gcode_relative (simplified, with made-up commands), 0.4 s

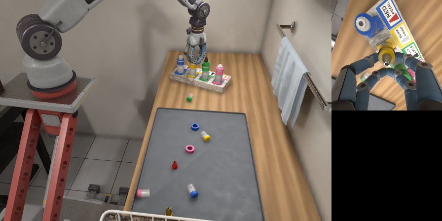R 645 -494 133, 1 1 -100, 62 -78 0, 26, tips 18 -20 146, 18 22 146, -18 5 146, -18 -5 146. Base. Camera -582 -596 739, 78 17 -60, 20 -98 -1

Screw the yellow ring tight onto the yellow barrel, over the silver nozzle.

G91 G1 X-1.0 Y15.0 Z-0.2 A0.4 B0.1 C-49.3 S11.0
